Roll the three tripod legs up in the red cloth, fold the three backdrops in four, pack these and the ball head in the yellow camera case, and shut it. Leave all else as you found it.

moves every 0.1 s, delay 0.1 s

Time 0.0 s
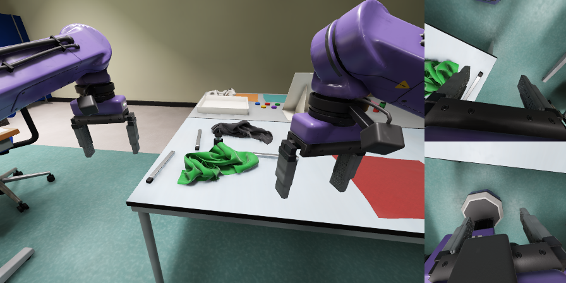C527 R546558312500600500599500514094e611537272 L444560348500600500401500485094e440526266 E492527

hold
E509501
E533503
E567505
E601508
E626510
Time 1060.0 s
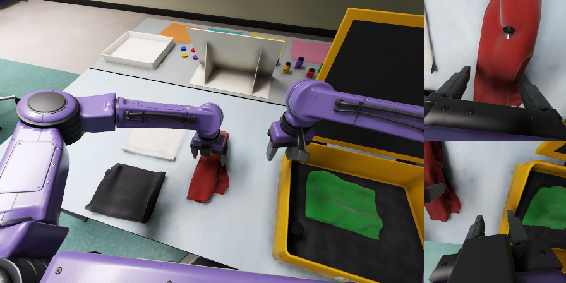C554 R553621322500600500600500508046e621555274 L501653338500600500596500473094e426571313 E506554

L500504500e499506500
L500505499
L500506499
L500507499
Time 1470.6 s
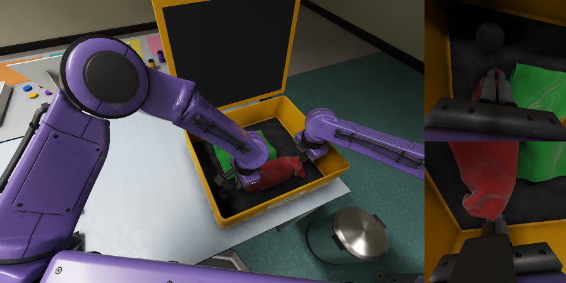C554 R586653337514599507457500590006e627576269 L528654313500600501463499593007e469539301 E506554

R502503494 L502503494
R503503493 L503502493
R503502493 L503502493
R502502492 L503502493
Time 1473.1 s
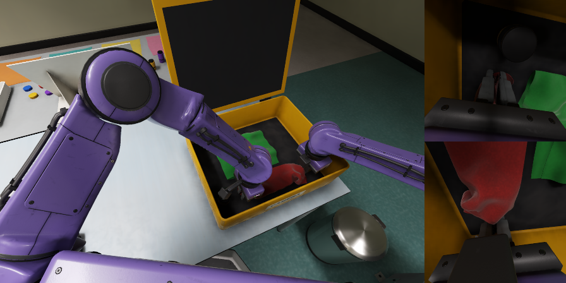C554 R589658330514599507457500590012e630578263 L531659306500600501463499593012e472544302 E506554

R500500500500500500511 L499500499500500500510
hold
hold
L499500500
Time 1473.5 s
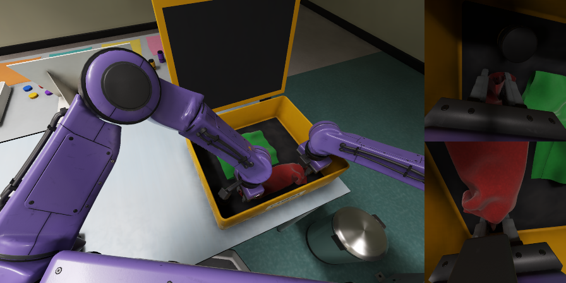C554 R589659330514599507457500590029e630578263 L530659306500600501463499593029e472544302 E506554

hold
hold
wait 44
R501500500500500500510 L500500500500500500510
hold
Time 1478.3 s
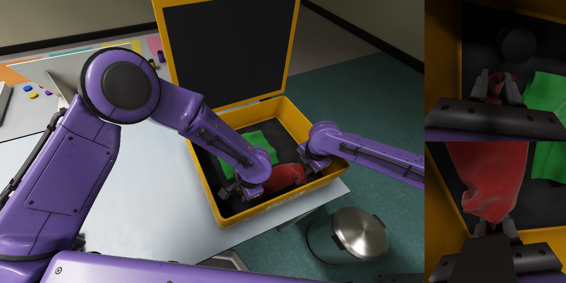C554 R589659330514599507457500590029e630578263 L530659306500600501463499593029e472544302 E506554

L499500500
hold
R500500500500500500507 L499499499500500500508
hold
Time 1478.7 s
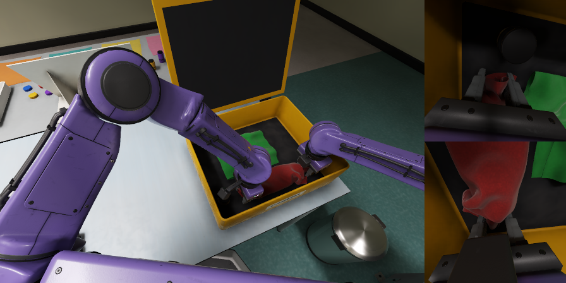C554 R590659330514599507457500590039e630578263 L530659306500600501463499593039e472544302 E506554

hold
L500500500
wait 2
R500498500 L499499500
R501497501500500500503 L499497500
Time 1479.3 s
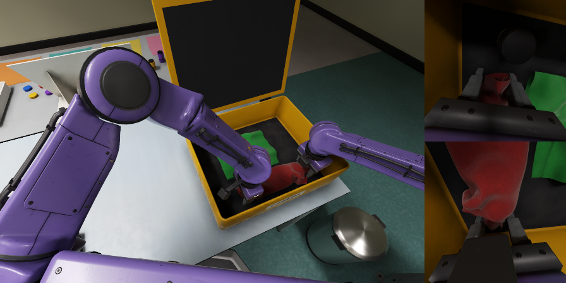C554 R590659330514599507457500590046e630578263 L530659306500600501463499593047e472543302 E506554

R502493501 L499494500
R502490501 L499490499500500500503
R502485501 L498486499
R501482501 L497482499
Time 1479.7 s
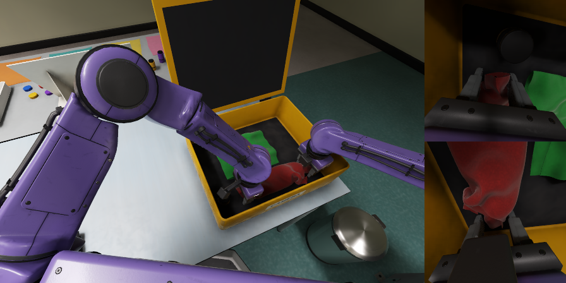C554 R590657331514599507457500590049e630577263 L530657306500600501463499593050e471542302 E506554

R501478501 L496479499
R500476501e502496496 L495477499
R499474501500502501500 L493475499
R498473502499503502500 L492473499499501500500
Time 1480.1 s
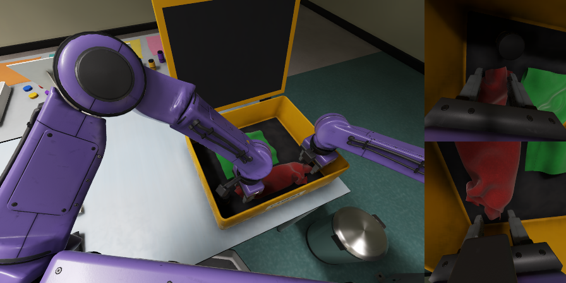C554 R591650331514599507457499590049e631575262 L529651306500600501463499593050e468538300 E506554

R496470503499504503500 L489471500
R493467503499504503500 L487469501
R490464504499504503500 L485466502500501501500e473483496
R489462505498504502500 L483464503500501501500e471483495
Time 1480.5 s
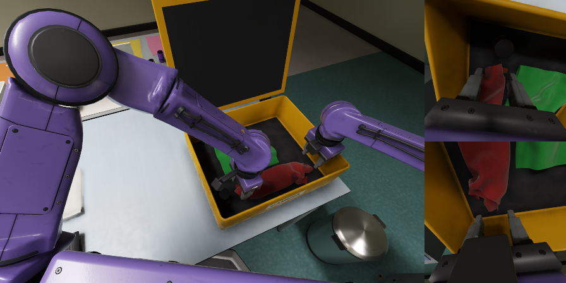C554 R590641332512599506460499592049e631572261 L526642305501600500464500593050e462532299 E506554

R488463505498503502500 L482465502
R489466505498503502500 L483468503499501500500
R490474504499502502500 L486475502
R493481503 L491482501
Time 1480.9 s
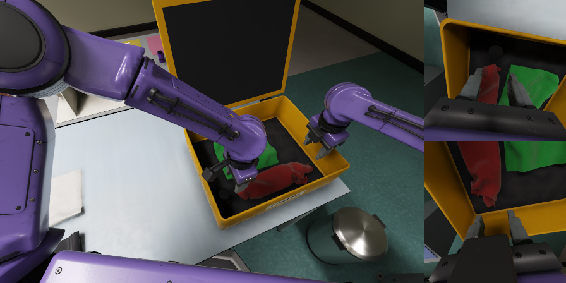C554 R586629333509599504464499593049e630568263 L520630306500600500465500594050e452527297 E506554

R496490502500501501500 L495490501
L498496501500500501500
R500499500
hold
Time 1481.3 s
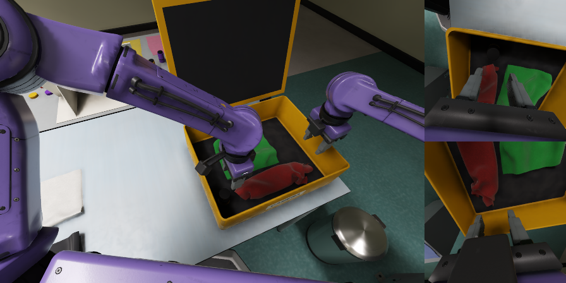C554 R584624334508600504465499594049e629566264 L518626307500600500465501594050e448525296 E506554

hold
R496499498500501500500 L497499501500501500500
R491499497500503500500 L494499503500503500500
R482498494500505501500e496501507 L489498507500505500500
